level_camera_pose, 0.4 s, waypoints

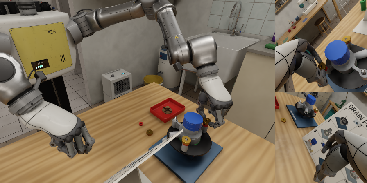R -162 344 270, 0 100 -1, 97 0 -26, 23, tips 15 24 122, 17 78 124, 7 47 80, -11 44 71. L 227 359 392, 0 100 0, -37 0 93, 10, tips 17 -32 122, 18 -70 123, 7 -48 72, -11 -45 64. Base. Camera 477, 0 53 85, 100 0 0
R459586317500600499597500474023t500500500i500500500m500500500r500500500 L557590348500600500463500593010t500500500i500500500m500500500r500500500 B500500500

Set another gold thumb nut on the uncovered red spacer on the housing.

R459586317500600500597500474022 L557590348500600500463500593008i500501500m500501500
